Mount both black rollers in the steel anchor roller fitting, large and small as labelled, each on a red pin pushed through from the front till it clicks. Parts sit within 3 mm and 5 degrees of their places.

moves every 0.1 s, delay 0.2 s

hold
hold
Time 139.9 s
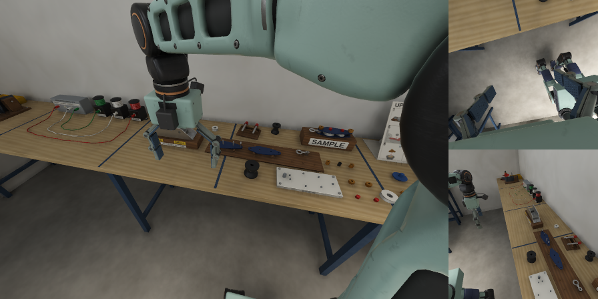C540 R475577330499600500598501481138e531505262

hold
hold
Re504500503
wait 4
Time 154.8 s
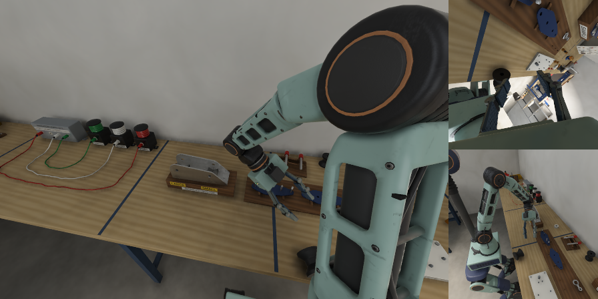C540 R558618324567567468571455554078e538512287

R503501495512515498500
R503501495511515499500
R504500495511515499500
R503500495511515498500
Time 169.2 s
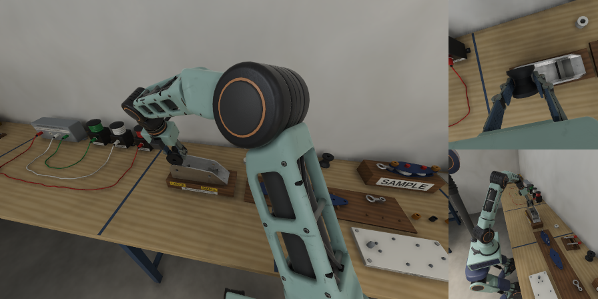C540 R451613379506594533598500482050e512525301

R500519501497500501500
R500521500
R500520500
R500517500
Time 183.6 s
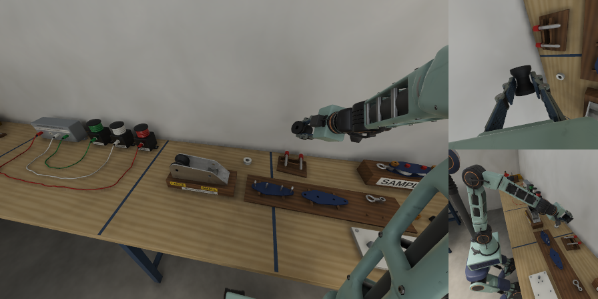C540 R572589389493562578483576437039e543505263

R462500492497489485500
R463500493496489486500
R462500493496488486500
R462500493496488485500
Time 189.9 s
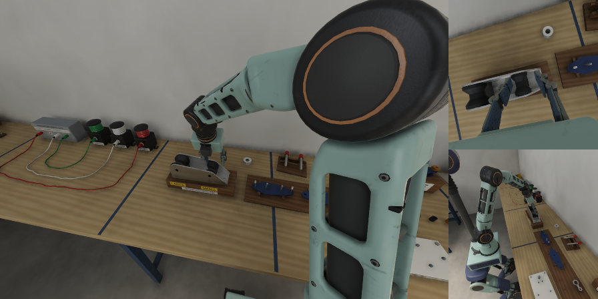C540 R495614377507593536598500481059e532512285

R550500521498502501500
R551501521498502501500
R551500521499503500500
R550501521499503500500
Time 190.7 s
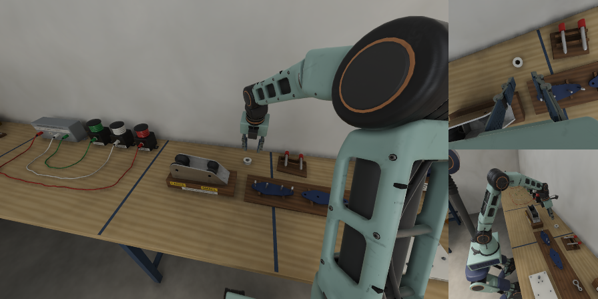C540 R535614395508595531597500475044e547516294

R550501521498503500500
R550501522
R549505521499502500500
R546509519499503500500
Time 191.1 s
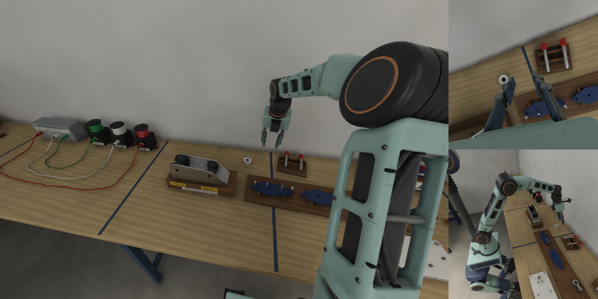C540 R557614404508596528596500471044e555523302

R540516518499502500500
R533520516499502499500e518524519
R523522512499502499500e513521516
R515521509
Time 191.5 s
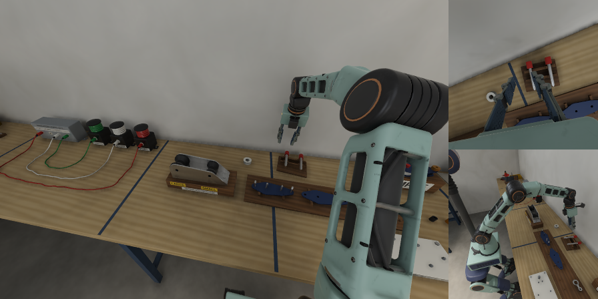C540 R576619412508596525595500469044e564533311

R507516506500501500500
R503511503
hold
hold
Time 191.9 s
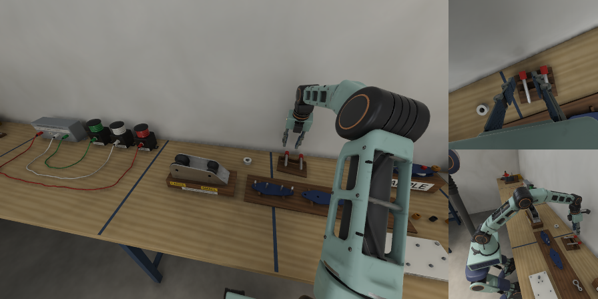C540 R582627416509597524594500466044e566538315

hold
R500500501
R500501501
R500503501
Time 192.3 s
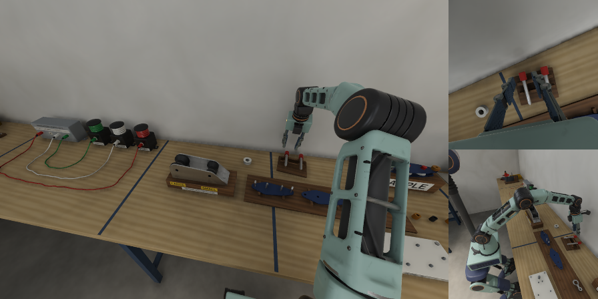C540 R582628416509597524594500466044e566538315

R500507501
R499513503
R499519505
R500523506
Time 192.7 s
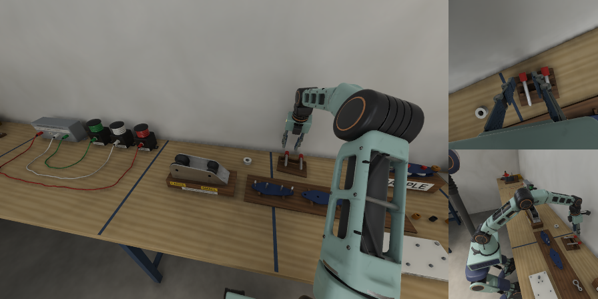C540 R582630417509597524594500466044e566540316

R501523506501500500500
R501521505
R501516504
R501511503
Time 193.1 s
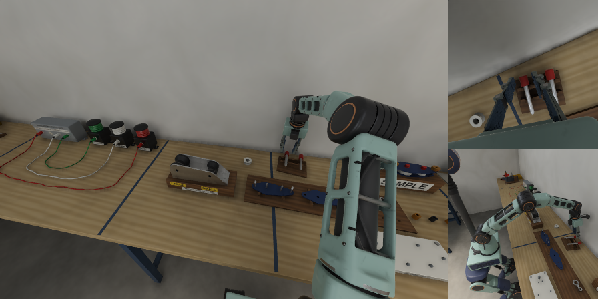C540 R582640419509597524594500466044e566545320

R501506502
R500503501
R500501500
hold
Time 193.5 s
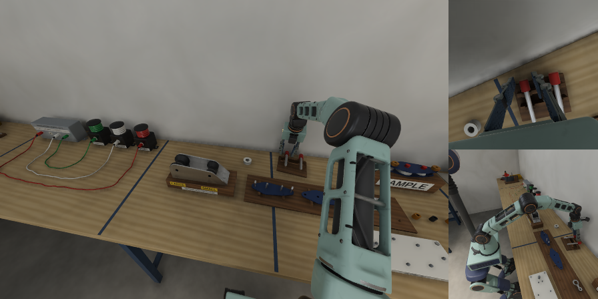C540 R582644420509597525594500466044e567547321

R500500500500500500460
R500500500500500500460
R500500500500500500460
R500500500500500500468
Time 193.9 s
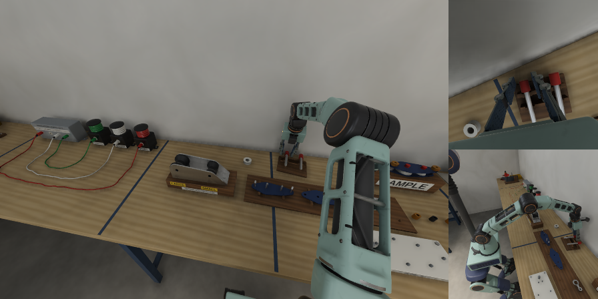C540 R582644420509597525594500466032e567547321

hold
hold
hold
hold
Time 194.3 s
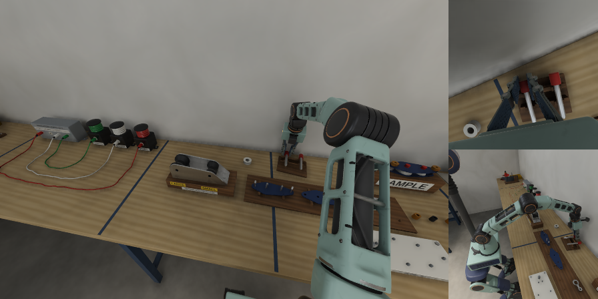C540 R582644420509597525594500466020e567547321

R500498500
R500496500
R500491500
R500487500
R498483498499498500500
R495480496499495499500
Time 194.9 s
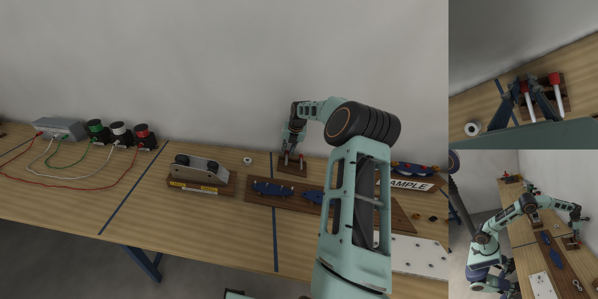C540 R582641420509597525594500466020e566546320

R491478493498492499500
R487479490497489499500
R484479488497486499500
R482479486496483499500
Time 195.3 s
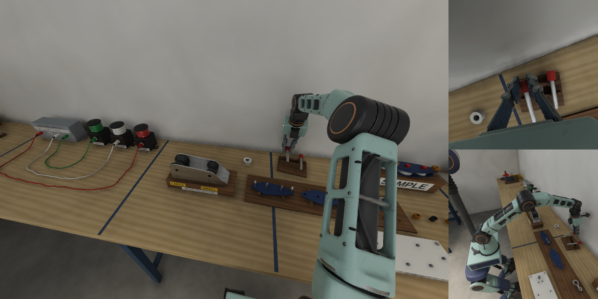C540 R579633418508597524597498475020e565540317

R480479484496482499500
R479479484496481499500
R480480484497481499500
R480481484497481500500
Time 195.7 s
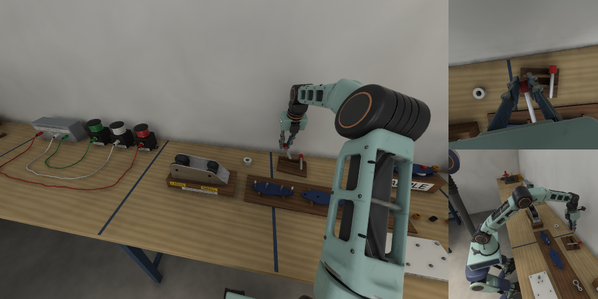C540 R571624412504598521600495501020e564534311

R478484484496481500500
R477486483496482500500
R476490482497482500500
R476493481498481500500e501490488
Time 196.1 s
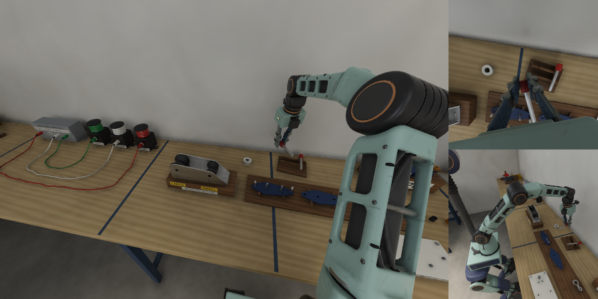C540 R562616405500599517596495529020e563529306

R474495480498481500500e502491488
R474497480498481500500e500491489
R474497480498481501500
R474497480498481501500
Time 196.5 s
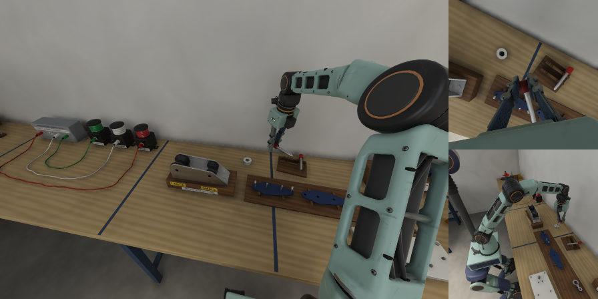C540 R551613396496599514584495555020e563524301

R474497480498481501500
R473497480498481501500
R474497480499482501500
R474497480499482501500
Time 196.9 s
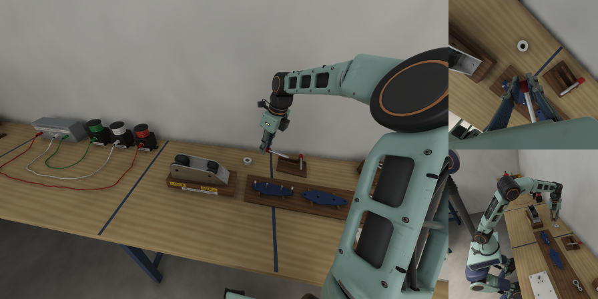C540 R540612387492599511564497576020e562521296

R474497480499481501500
R474497480499481502500
R474497480499481502500
R474497480500481502500
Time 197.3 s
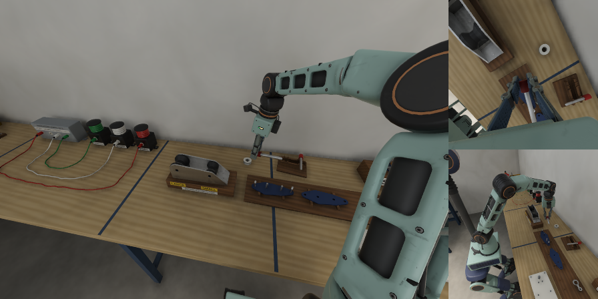C540 R528611379488599507540498591020e561518292

R474497480500481502500
R475497480500482502500
R474497480500482502500
R474497480501481503500
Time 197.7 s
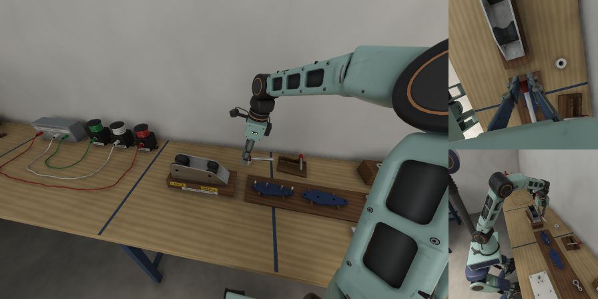C540 R516610369484599503510498600020e560516289

R474496480501481503500
R474497480501481503500e503500498
R474497480501481503500
R474497480501482503500
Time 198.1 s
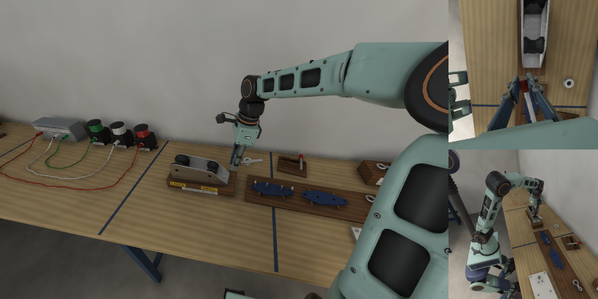C540 R506609361480598500485496599020e560515287

R474497480501482503500
R473497480502481503500
R474497480502481504500
R474497480502482504500
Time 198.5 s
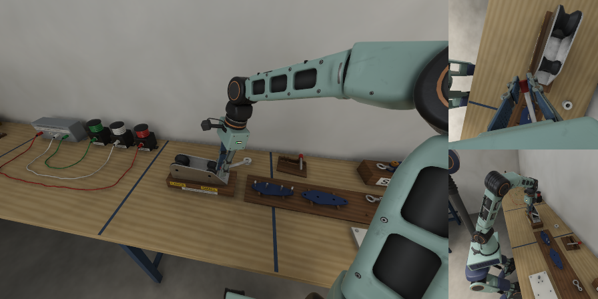C540 R495607352477597497458493591020e560515286

R475497481502482504500
R476497481502483504500
R479498484502486503500
R483498488501489503500
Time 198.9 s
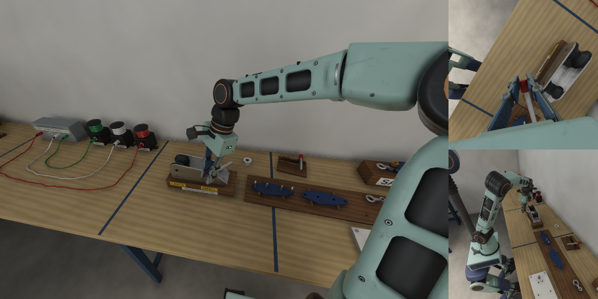C540 R482606343473596493433486573020e560515287

R489499492501492502500
R494499495501495501500
hold
hold
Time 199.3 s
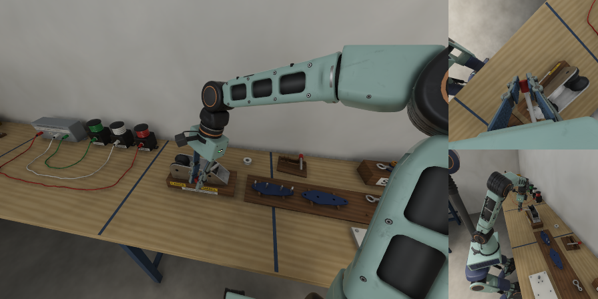C540 R477606339471595491425483564020e560516289

hold
hold
R500502499500498500500
R501506498500495500500
R502512497500492500500
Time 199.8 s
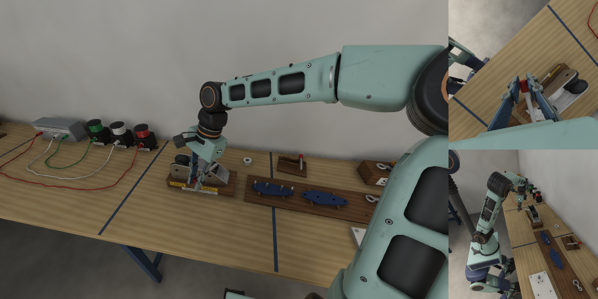C540 R477606338471595491424483563020e561516289

R503517495500488500500
R503522494500484500500
R504525494500482500500
R504526494500482500500
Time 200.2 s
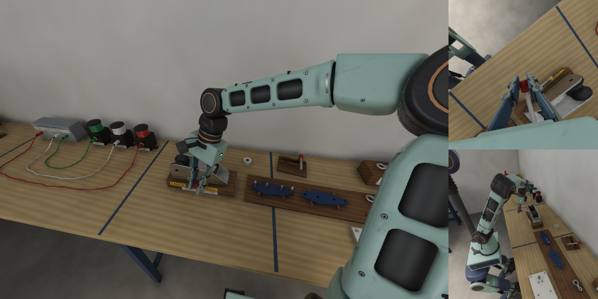C540 R477611337473595487416483552020e563520295

R504526494500482500500
R503524497500485500500
R502520501499489500500
R501514505500493501500
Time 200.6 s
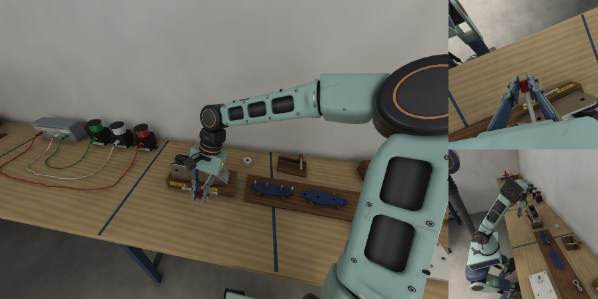C540 R479624334478595479405483525020e564527304

R500509509500496500500
R501504510
R502502511
R503500512
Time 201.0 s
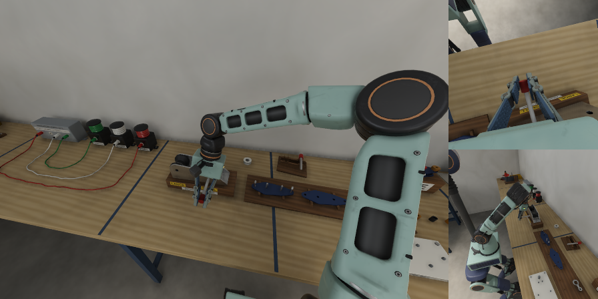C540 R480629338479595477403483518020e564532310

R502500513
R502500515
R503500516
R503500517
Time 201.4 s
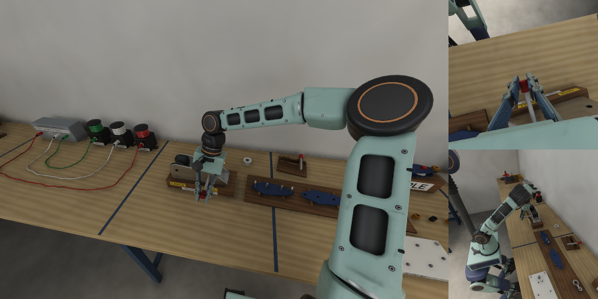C540 R480629342479595477403483519020e563534312

R503499516501500500500
R503499515
R504499516
R504500516
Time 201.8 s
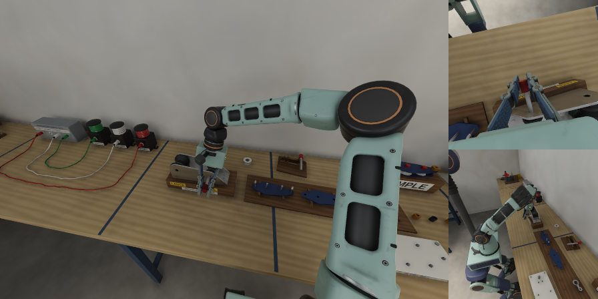C540 R482629349479595476403483518020e563537315

R504500515
R503500515
R503500515
hold
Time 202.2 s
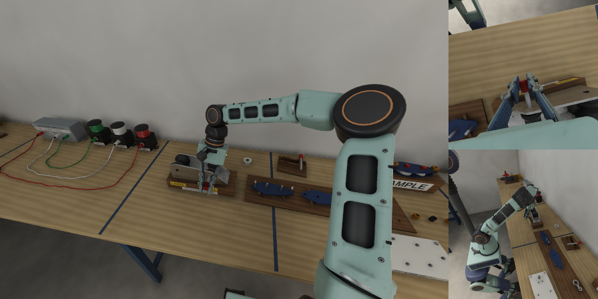C540 R482629352479595476403483518020e563539317

hold
R502499509
hold
hold
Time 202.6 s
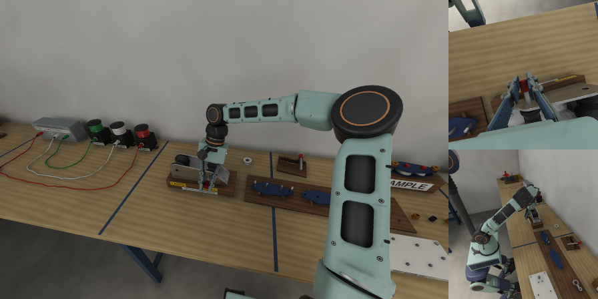C540 R482629353479595476403483518020e562539317

R503499510
R503499512
R504499517
R505500521
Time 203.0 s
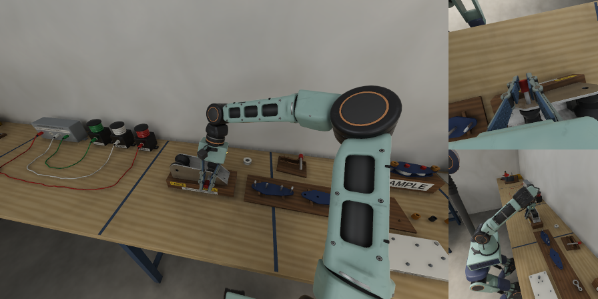C540 R483629354479595475403483518020e562539318

R505500523
R505499522
R504499519
R504499516
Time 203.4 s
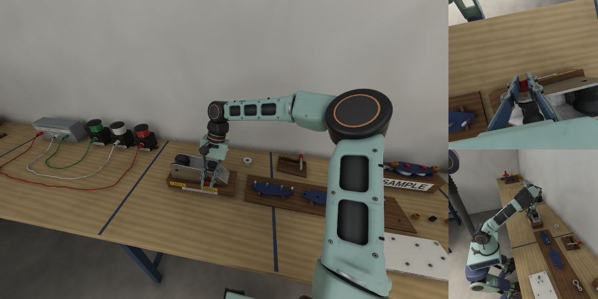C540 R484629360479595475403483518020e561542320

hold
hold
hold
R502499506
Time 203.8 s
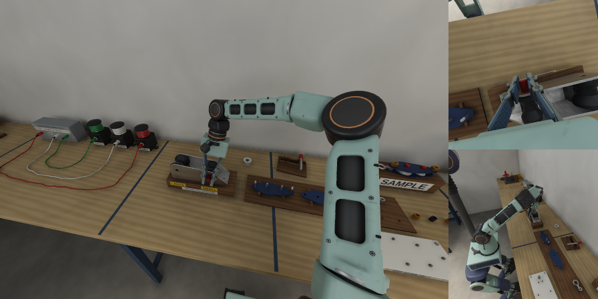C540 R484629361479595476403483518020e561542320

R501499504501500500500
R500500502
R500500500
R500500500500500500500
R500500500499500501516
hold
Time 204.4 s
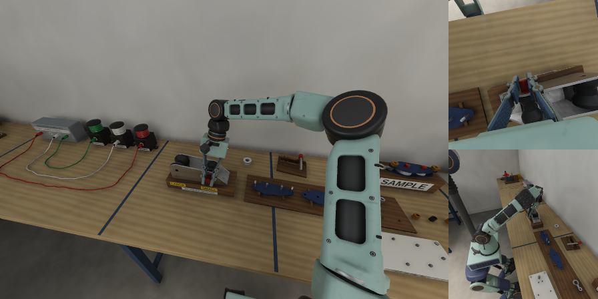C540 R484629361479595476403483518020e561542320

hold
R499500499
R499499499
R500497499
